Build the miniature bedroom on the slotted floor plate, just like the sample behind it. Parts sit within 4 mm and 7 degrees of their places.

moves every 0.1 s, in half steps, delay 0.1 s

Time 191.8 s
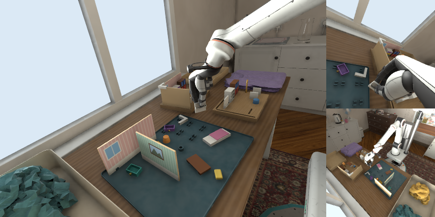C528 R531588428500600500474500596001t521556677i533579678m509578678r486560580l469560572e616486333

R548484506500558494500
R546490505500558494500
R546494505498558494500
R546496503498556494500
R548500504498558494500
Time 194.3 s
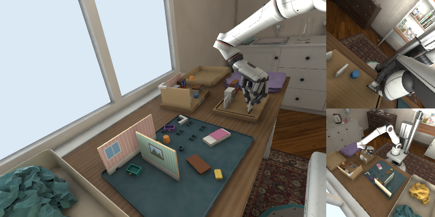C528 R592598435494600492579500438001t521556677i533579678m509578678r486560580l469560572e606499369

hold
R498504498500496498500
R496508500498494494500
R496508500
R500508498
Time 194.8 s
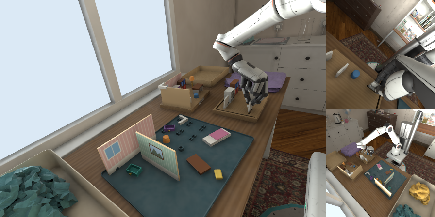C528 R592599435496600491580498440001t521556677i533579678m509578678r486561579l469560572e605499369

hold
R504504496
R504506498
R502506498
R502506500
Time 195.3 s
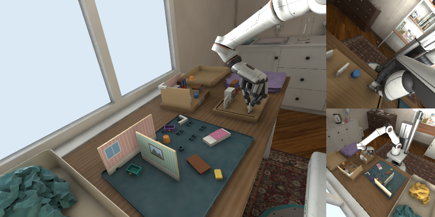C528 R592600435497600491580497440001t521556677i533579678m509578678r486561579l469560572e604500370

R502504502
R504504502
hold
R500504496504500496500
R496504494510500494500
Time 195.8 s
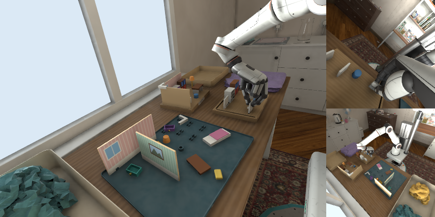C528 R593601436497600491580497440001t521556677i533579678m509578678r486561579l469560572e604500370

R494506492510500492500
R496506492508500492500
R498504494506500496500
hold
hold
